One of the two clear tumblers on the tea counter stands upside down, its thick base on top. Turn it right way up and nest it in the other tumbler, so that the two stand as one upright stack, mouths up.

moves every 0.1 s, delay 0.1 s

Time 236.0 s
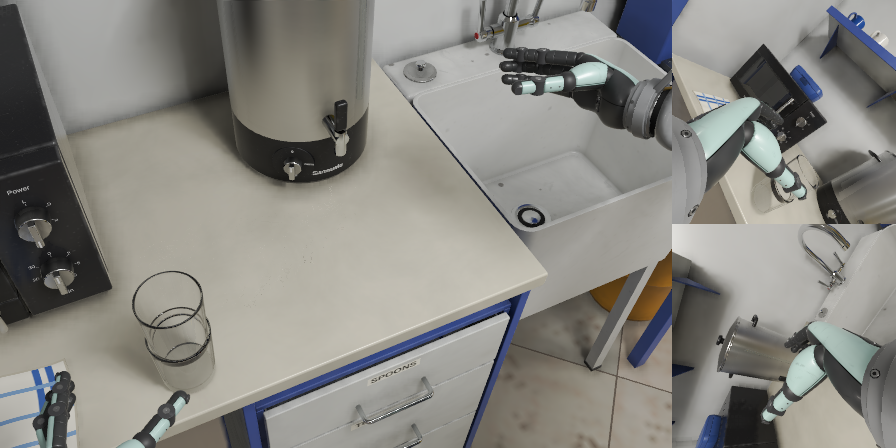C549 R553626415401504513513533593096t515488623i521606624m504606625r487607622e652653433 L446658327514510598599500486096t515512623i521395624m504394626r487393622e524673221

done
